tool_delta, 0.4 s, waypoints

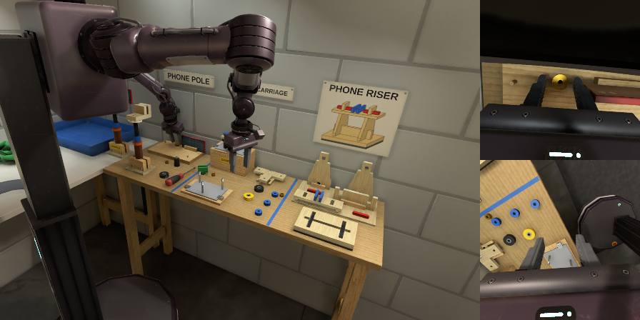R 22 437 844, 0 100 0, -75 0 -66, 50. L -316 602 1426, 13 96 26, 90 0 -44, 43. Base. Camera 649, 2 44 90, 100 -5 0

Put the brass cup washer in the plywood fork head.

L497501510500500500495 B500500500
